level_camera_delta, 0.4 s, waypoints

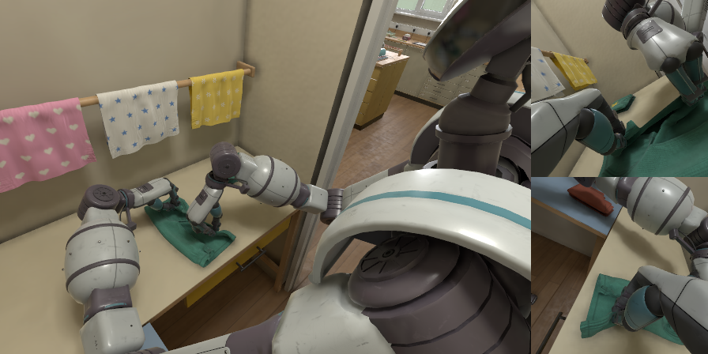R -94 674 567, 22 96 16, -79 27 -55, 0, tips 23 48 154, 30 64 155, 11 64 156. L -242 670 661, 29 87 40, -50 50 -71, 0, tips 21 -48 154, 31 -64 155, 7 -61 154. Base. Camera 1526, 7 61 79, 99 -12 0

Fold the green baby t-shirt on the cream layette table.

R494512488509500487500t504540480i498472486m496485492 L494508496500500500500t505459480i497529486m500511494
